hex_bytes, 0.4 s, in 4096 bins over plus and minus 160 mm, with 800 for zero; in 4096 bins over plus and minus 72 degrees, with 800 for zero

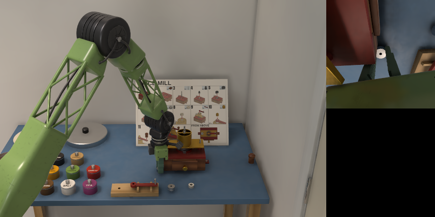R -20 997 1375, 0 100 0, 19 0 -98, 24. Base. Camera 1002, 0 46 89, 100 1 0

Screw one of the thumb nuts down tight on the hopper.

8008006CA800800800FFF800800800
